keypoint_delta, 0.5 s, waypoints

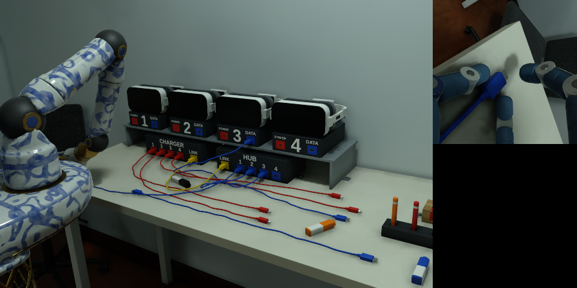R -596 588 1478, -72 57 40, 14 -45 88, 34, tips 0 -25 146, 22 12 146, -22 12 146. Base. Camera 612, -2 33 94, 100 6 0

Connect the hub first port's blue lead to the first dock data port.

R501507500502491519496511481t500508498i492495498m508495498
